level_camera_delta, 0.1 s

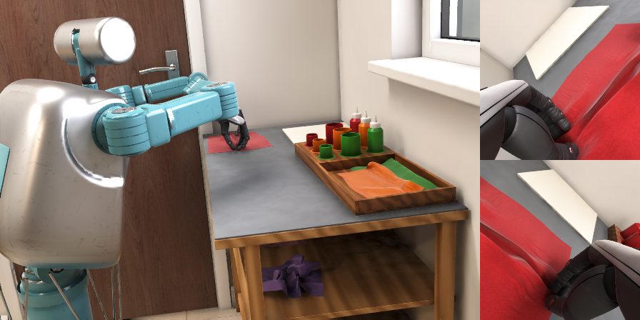R -53 428 1648, 0 100 0, 100 0 7, 2, tips 16 40 123, 21 56 124, 4 58 124. L -66 427 1844, 0 100 0, -100 0 -7, 19, tips 15 -29 124, 21 -63 125, 4 -64 125. Base. Camera 442, -2 28 96, 100 9 0

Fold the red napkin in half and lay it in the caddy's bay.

R500501500500500500498t503526487i499483492m500491496 L499495500499500501493t500496499i500502499m500502499 B500500500
